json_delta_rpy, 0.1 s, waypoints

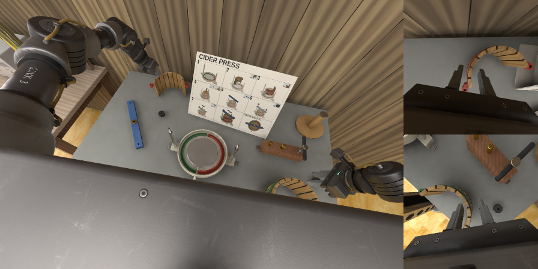R 294 -373 917, 18 23 -96, 78 -63 0, 34. L 736 370 903, 35 -13 -93, -35 -94 0, 34. Base. Camera 112 10 1497, 45 8 -89, 17 -99 0

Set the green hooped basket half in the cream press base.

{"right": {"position": {"x": -22.7, "y": -9.9, "z": -12.0}, "rotation": {"roll": 0.0, "pitch": 0.0, "yaw": -4.5}}, "left": {"position": {"x": -0.1, "y": 0.3, "z": -0.2}, "rotation": {"roll": 0.0, "pitch": 0.0, "yaw": -0.8}}, "base": {"forward": -0.5, "left": 0.0, "turn_left": 0.1}}
